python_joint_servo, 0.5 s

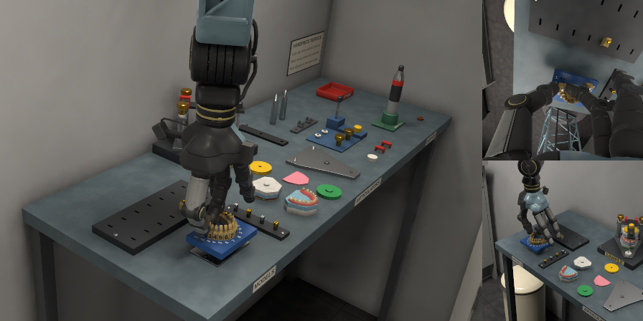R joints -63 79 -27 104 93 26 25, 491 355 67, 0 0 -100, 49 -87 0, 9, tips 0 -18 175, 30 97 176, 0 15 177, -30 107 171. Torso joints 860. Camera -159 841 589, 68 -57 -45, -60 -79 9
arm.servo_j([-1.106, 1.378, -0.470, 1.809, 1.620, 0.462, 0.444])
arm.gripper.move(0.009)
arm.move_thumb(0.000, -0.018, 0.175)
arm.move_index(0.030, 0.097, 0.176)
arm.move_middle(0.000, 0.015, 0.177)
arm.move_ring(-0.030, 0.107, 0.171)
torso.move(0.860)

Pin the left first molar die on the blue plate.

arm.servo_j([-1.099, 1.394, -0.462, 1.794, 1.627, 0.456, 0.437])
arm.gripper.move(0.000)
arm.move_thumb(0.000, -0.008, 0.171)
arm.move_middle(0.000, -0.003, 0.170)
arm.move_ring(-0.030, 0.108, 0.171)
